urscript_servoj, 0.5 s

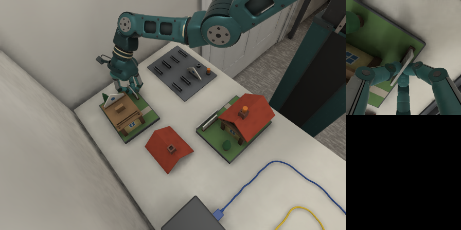R joints 55 34 52 41 -68 111, 438 -383 864, 6 2 -100, -99 -8 -6, 1, tips 0 -12 153, 6 4 151, -6 3 152. Torso joints 771. Base. Camera 493 116 1464, -17 -46 -87, -83 55 -13
servoj([0.9642, 0.5946, 0.9119, 0.7105, -1.1817, 1.9339])
rq_move(254)
set_thumb([0.000, -0.012, 0.153])
set_index([0.006, 0.004, 0.151])
set_middle([-0.006, 0.003, 0.152])
set_torso([0.771])
set_base([0.000, 0.000, 0.0000])

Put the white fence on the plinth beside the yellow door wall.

servoj([0.9649, 0.6039, 0.8710, 0.7196, -1.1583, 1.9110])
rq_move(255)
set_thumb([-0.001, 0.003, 0.145])
set_index([-0.005, -0.004, 0.144])
set_middle([0.004, -0.006, 0.145])
set_base([0.000, 0.000, 0.0005])
